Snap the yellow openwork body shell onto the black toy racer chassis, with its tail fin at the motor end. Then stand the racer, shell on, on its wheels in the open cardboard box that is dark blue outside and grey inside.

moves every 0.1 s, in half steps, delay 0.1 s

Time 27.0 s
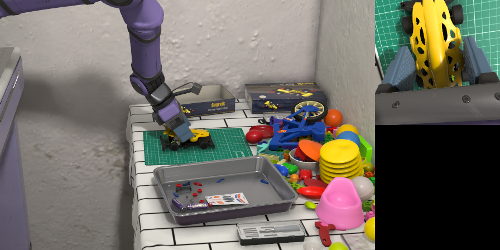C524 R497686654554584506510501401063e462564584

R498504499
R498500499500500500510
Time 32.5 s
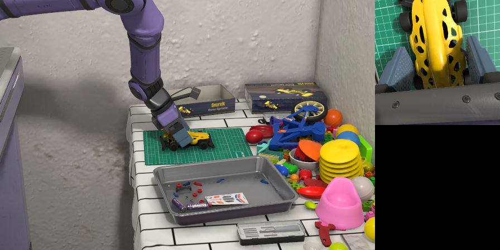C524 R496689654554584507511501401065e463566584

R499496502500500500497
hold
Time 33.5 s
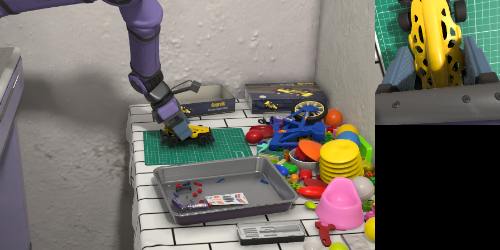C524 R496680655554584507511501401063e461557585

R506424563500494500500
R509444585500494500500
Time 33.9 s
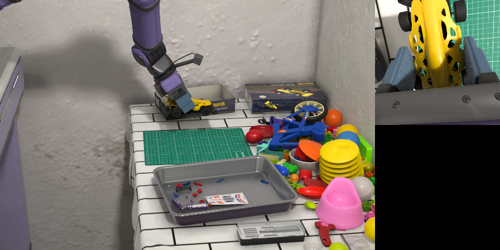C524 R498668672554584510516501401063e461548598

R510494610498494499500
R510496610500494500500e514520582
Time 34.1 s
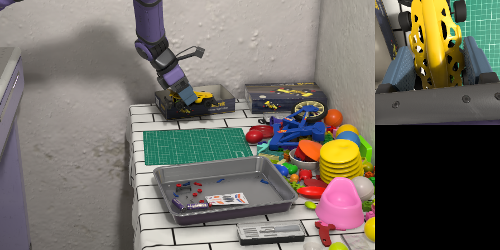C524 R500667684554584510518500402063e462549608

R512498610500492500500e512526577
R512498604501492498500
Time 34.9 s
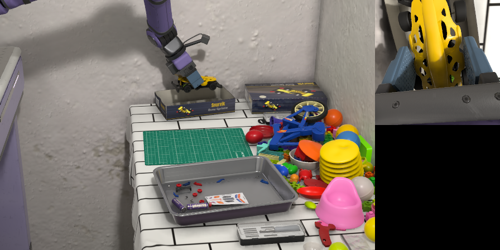C524 R504672722553584514526500404063e465561638

hold
R498498499
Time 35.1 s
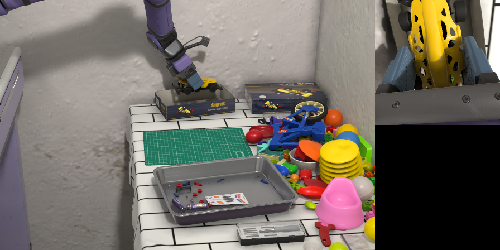C524 R504673723553584515527500404063e465562638

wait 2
R500498500
hold
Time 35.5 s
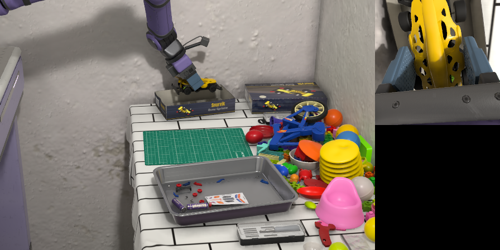C524 R504673723553584515527500404063e465562638

R498508499
R499520497500498500500
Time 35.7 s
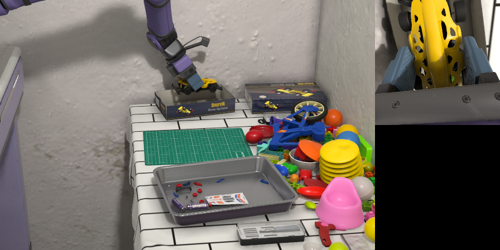C524 R504674723553584515527500404063e465562639

R499536497
R498550499
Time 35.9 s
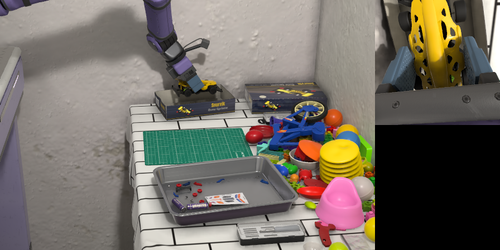C524 R504677723553584515527500404063e465565639

R498552499
R498544499
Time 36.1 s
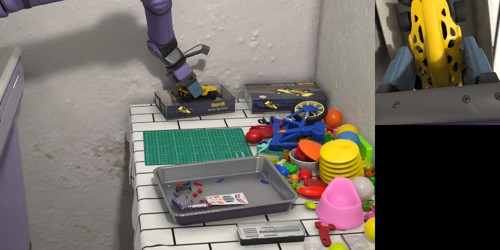C524 R504683723553584515527500404063e466570640

R497530501e504534499
R497518501e503524497
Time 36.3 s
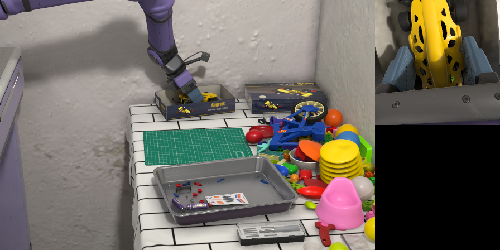C524 R504688723553584515527500404063e466574640

R498506499e501510498
Re500502500
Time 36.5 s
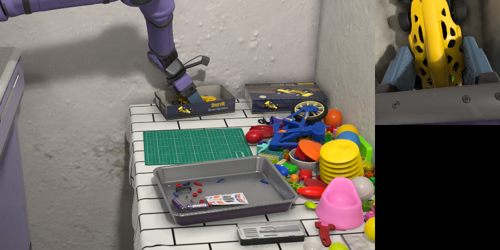C524 R504689723553584515527500404063e467575640

R498498499
hold
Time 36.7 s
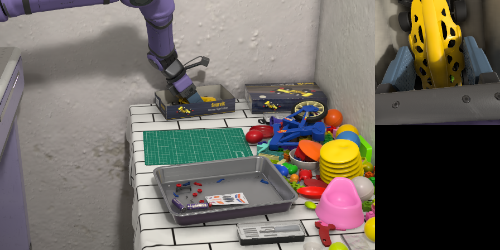C524 R504689723553584515527500404063e467575640

hold
hold
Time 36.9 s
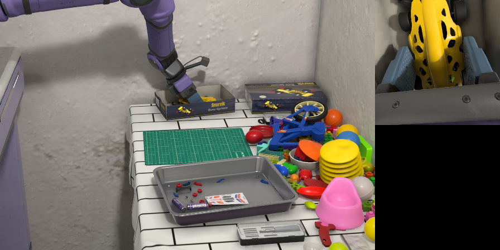C524 R504689723553584515527500404063e467575640

hold
R499500497
hold
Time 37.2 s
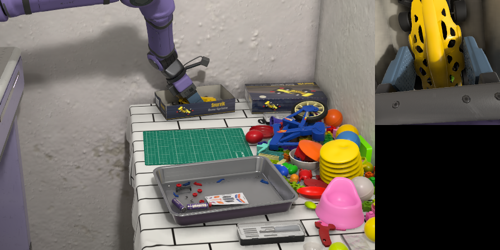C524 R504689723553584515527500404063e467575640

hold
hold
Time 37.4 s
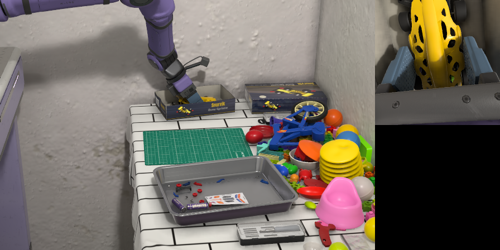C524 R504689723553584515527500404063e467575640

R500500500500500500512
hold
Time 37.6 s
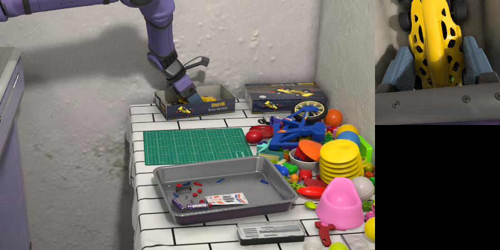C524 R504689723553584515527501404064e467575640

hold
hold
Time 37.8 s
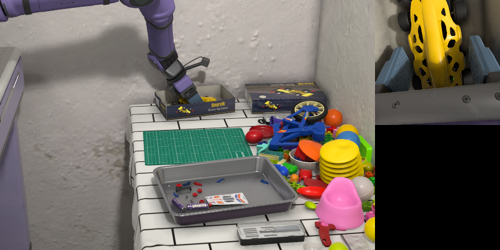C524 R504690723552584515527501404075e467576640

R498490499
R498480499
R498462499
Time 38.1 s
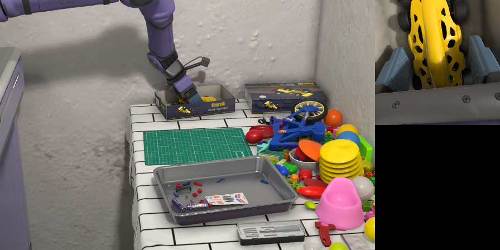C524 R504688723553584515527500404075e467574640

R499438497
R497420497500500500519
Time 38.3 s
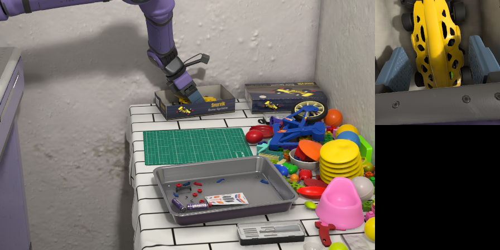C524 R504684723553584515528500404075e466569639

R489412496
R479414493
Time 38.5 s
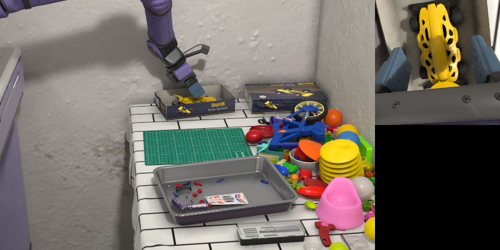C524 R504675722553584515528500404094e465561637

R469422491
R469442491
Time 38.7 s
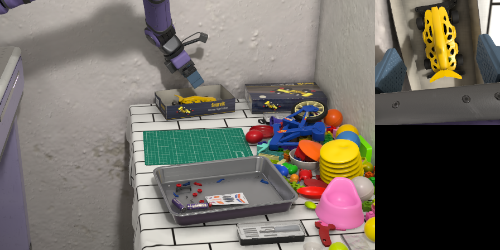C524 R501666721553584516528501404094e463553635

R478460495
R489478496
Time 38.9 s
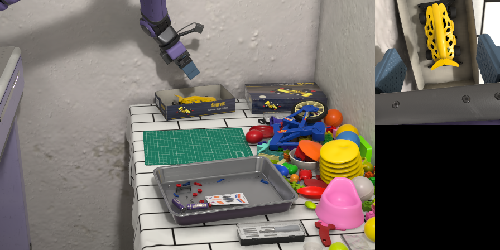C524 R498660721553584515528500404094e462549634

R492490498
hold
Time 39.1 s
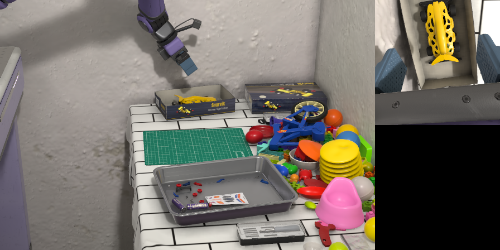C524 R497658720552584515528500404094e461548634

hold
hold
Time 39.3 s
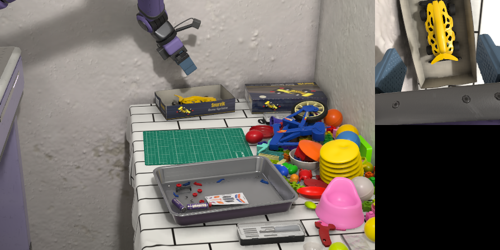C524 R497658720552584515528500404094e461548634

hold
hold
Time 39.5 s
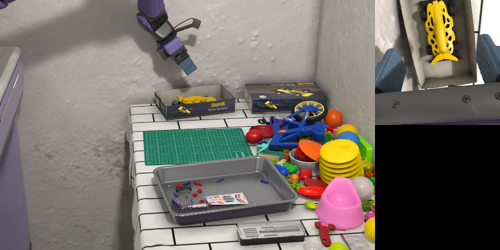C524 R497658720552584515528500404094e461548634

hold
hold
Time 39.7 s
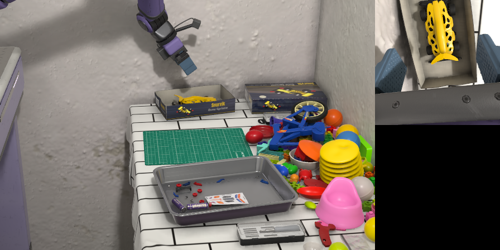C524 R497658720552584515528500404094e461548634

hold
hold
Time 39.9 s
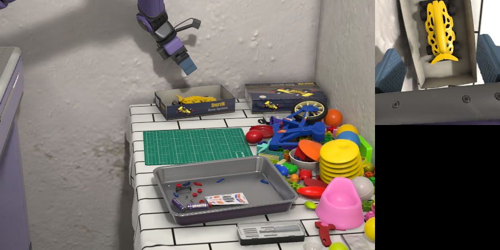C524 R497658720552584515528500404094e461548634

done
